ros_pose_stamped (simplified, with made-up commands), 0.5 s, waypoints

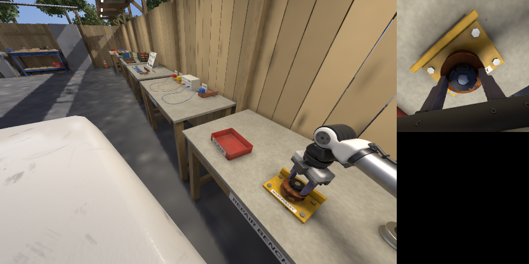R 698 -10 88, 0 -1 -100, -66 -75 1, 56. Base. Camera 233 61 536, 58 56 -59, 69 -72 0
pose: {position: {x: 0.6985, y: -0.0095, z: 0.0875}, orientation: {x: 0.936, y: -0.353, z: -0.001, w: 0.004}}
gripper: {position: 0.0562}
base: {forward: 0.0000, left: 0.0000, turn_left: 0.000}

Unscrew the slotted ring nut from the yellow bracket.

pose: {position: {x: 0.6985, y: -0.0094, z: 0.0871}, orientation: {x: 0.612, y: -0.791, z: 0.001, w: 0.004}}
base: {forward: -0.0002, left: 0.0001, turn_left: 0.000}
